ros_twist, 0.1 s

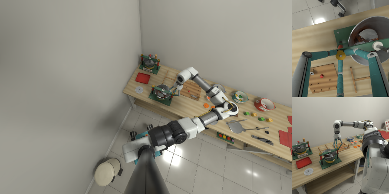R 365 -434 990, -1 0 -100, 100 7 -1, 22, tips 0 -16 199, 15 9 198, -15 9 199. Camera 46 -29 1892, 38 -12 -92, -32 -95 0

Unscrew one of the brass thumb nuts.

twist: {linear: {x: 0.000, y: 0.000, z: 0.000}, angular: {x: 0.00, y: 0.00, z: 0.00}}
gripper: {position: 0.022}
thumb: {thumb_x: 0.000, thumb_y: 0.000, thumb_z: 0.000}
index: {index_x: 0.000, index_y: 0.000, index_z: 0.000}
middle: {middle_x: 0.000, middle_y: 0.000, middle_z: 0.000}
